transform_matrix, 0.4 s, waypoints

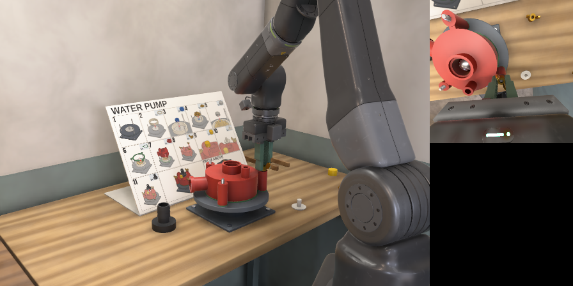R 387 -319 128, 0 0 -100, -43 -90 0, 16. Base. Camera 37 652 484, 43 -86 -28, -89 -46 1
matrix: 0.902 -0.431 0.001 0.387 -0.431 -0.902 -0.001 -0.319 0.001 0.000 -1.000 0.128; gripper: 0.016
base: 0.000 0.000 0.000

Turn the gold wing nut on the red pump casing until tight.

matrix: 0.905 -0.426 0.001 0.386 -0.426 -0.905 0.001 -0.319 0.000 -0.001 -1.000 0.128; gripper: 0.047
